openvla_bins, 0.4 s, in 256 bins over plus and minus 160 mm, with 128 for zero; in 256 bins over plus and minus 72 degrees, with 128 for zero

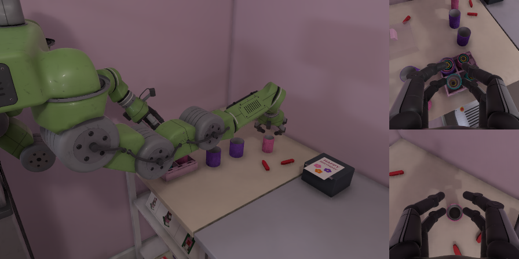R 301 -8 1193, 22 39 89, 94 17 -30, 34, tips 18 -25 147, 18 25 147, -18 25 147, -18 -25 147. L -123 1 1074, 62 61 49, 22 46 -86, 27, tips 18 21 146, 18 -22 147, -18 -22 147, -18 22 147. Base. Camera 654, 1 -88 -47

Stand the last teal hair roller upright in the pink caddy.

128 128 128 128 128 128 72 128 126 128 128 130 128 128 130 128 128 126 129 128 131 130 128 128 128 55 128 128 128 128 128 128 128 128 128 128 128 128 128 128 128
